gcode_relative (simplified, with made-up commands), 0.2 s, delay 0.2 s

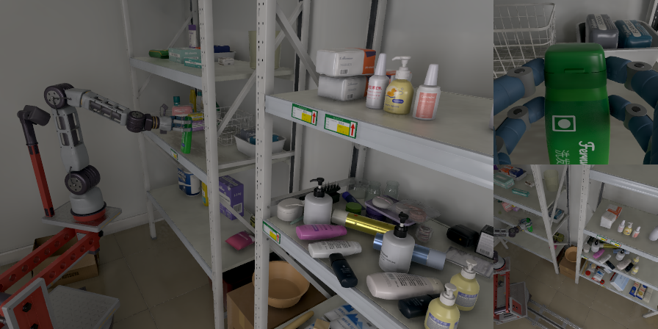R 522 -508 178, 71 -68 -18, -69 -73 0, 39, tips 18 -27 146, 18 28 145, -18 33 146, -18 -32 146. Base. Camera -967 -1231 627, 89 25 -38, 27 -96 0

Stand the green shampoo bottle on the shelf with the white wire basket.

G91 G1 X25.0 Y-5.9 Z-8.6 A-2.1 B-2.1 C-0.2 S24.8
